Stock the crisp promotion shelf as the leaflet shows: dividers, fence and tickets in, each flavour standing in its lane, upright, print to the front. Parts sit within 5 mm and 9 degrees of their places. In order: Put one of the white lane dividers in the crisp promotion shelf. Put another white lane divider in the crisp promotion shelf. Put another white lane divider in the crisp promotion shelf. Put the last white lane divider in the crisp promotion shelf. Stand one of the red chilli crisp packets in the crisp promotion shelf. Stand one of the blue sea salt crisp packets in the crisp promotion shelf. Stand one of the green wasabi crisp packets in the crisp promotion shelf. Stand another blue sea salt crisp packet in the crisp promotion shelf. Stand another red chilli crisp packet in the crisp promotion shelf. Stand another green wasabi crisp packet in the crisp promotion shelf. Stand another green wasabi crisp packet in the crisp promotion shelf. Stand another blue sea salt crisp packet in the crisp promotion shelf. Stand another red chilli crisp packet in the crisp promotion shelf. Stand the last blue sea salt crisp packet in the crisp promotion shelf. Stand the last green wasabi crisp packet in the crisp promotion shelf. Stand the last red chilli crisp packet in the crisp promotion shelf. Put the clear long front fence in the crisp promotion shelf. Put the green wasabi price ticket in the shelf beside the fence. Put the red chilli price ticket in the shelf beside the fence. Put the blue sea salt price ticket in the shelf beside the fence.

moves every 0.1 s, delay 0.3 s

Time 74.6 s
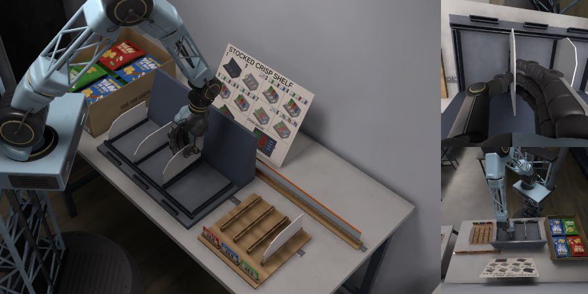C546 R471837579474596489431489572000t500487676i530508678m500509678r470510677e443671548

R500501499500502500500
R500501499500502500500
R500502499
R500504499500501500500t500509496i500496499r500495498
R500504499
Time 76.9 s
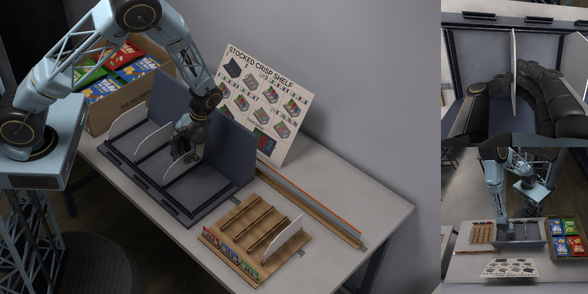C546 R472844578474596491435489575000t500486676i530509679m500509678r470510677e448676549

Rt500497500i500503500m500503500r500503500
Rt500493499i500508499m500508499r500507500
Rt500493500i500508500r500507501
Rt500496500i500506500m500506500
Ri500503500
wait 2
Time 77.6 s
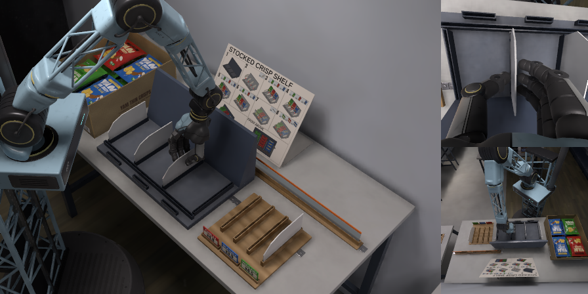C546 R472844578474596491435489575014t500480676i530517678m500517678r470517678e448676549

R500494500
R500486500
R500478499
R501474498
R507475494
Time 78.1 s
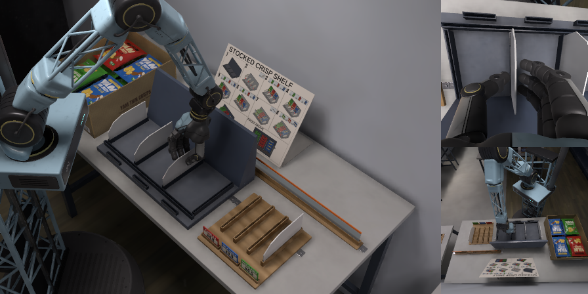C546 R472842578474596491435489575016t500479676i530519678m500519678r470518678e448676549

R514479487
R524481478t500497500i500503500m500503500r500503500
R533480470500499500500
R539481464
R542485462
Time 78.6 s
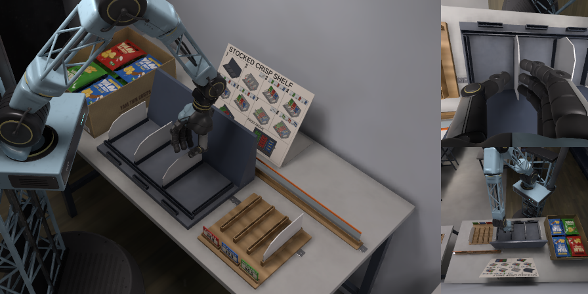C546 R476830574474596491435489575016t500479676i530519678m500519678r470518678e440669545

R543490461
R544492461499499500500e511511486
R545494461e513513487
R545496461500499499500
R545497460500499499500
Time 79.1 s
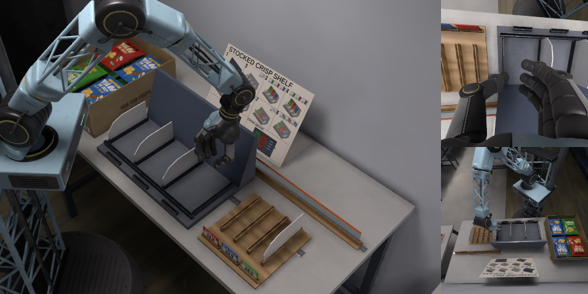C546 R495822556474596491434489574022t500476676i530521678m500521678r470521678e442670533

R544498460
R544500461499499500500
R544502461
R544505460500499499500
R544509461
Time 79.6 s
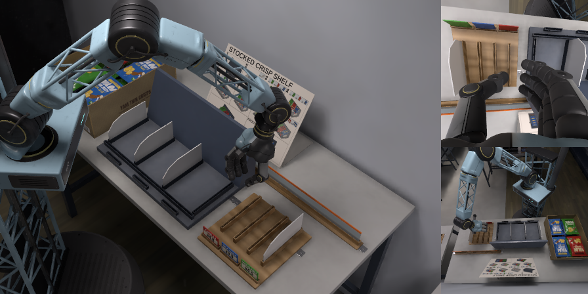C546 R522819532474596490433489573022t500476676i530522678m500521678r470521678e450680524

R541514463499499499500
R537519466
R528521474
R518522482
R510521491
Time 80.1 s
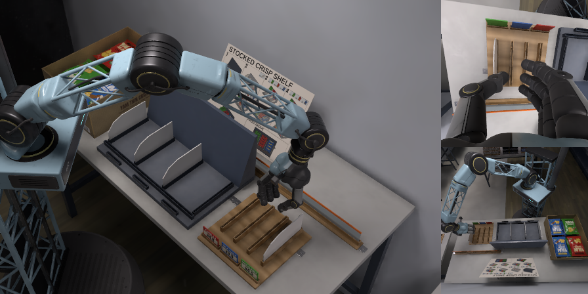C546 R545823510473596490432489572022t500476676i530522678m500521678r470521678e462698515

R504519497500499499500
R501512500
R499506500
hold
hold
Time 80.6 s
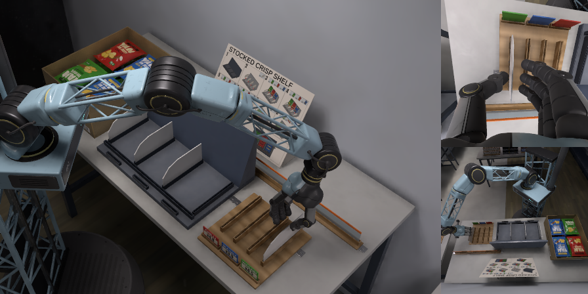C546 R553834503474596490431489572022t500476676i530522678m500521678r470521678e470713512

hold
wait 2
R500506501
R500512501499500500500
R500517501
R499519501t500502500i500498500m500498500r500498500
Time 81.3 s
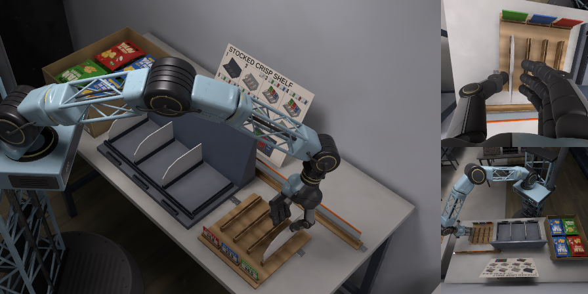C546 R553835503474596489431489572022t500476676i530522678m500521678r470521678e470713512

R499518500t500505500i500495500m500495500r500495500
R500514500t500505500i500495500m500495500
R500508501500500499500t500505500i500494500m500495500r500495500
Rt500505500i500494500m500495500r500495500
Rt500505500i500494500m500495500r500495500
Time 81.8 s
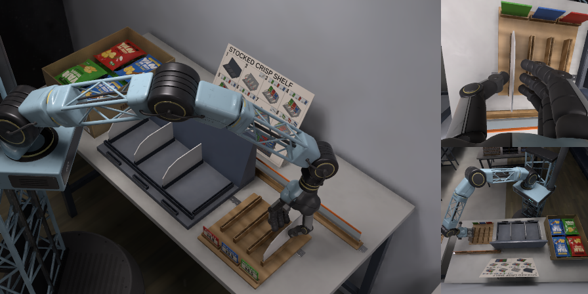C546 R553844503474596489431490572019t500478676i530520678m500520678r470520678e472718512

Rt500505500i500494500m500494500r500495500
Rt500505500i500494500m500494500r500495500
Rt500505500m500494500r500495500
Rt500503498i500498498m500499499r500499499
Rt500506497i500497498m500499498r500499499
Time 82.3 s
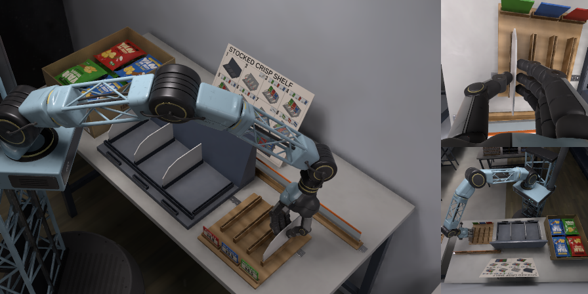C546 R553846503475596488431491572004t500485676i530511678m500512678r470512678e472719512

Rt500509495i500495497m500497497r500498498
Rt500508496m500497498
R500498500t500508497i500494498m500496499r500497499
R500493500
R500485500
R500477501
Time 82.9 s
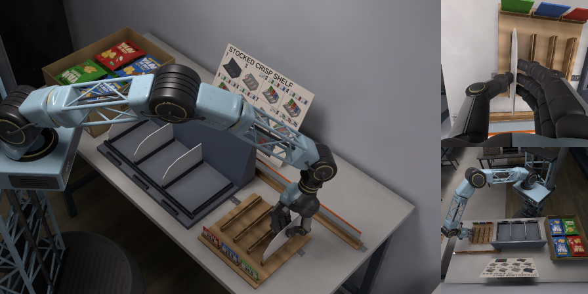C546 R553846503475596488431491572000t500487675i530510678m500510677r470509677e472719512

R498472502
R492474507
R483478514
R473479524
R464479531
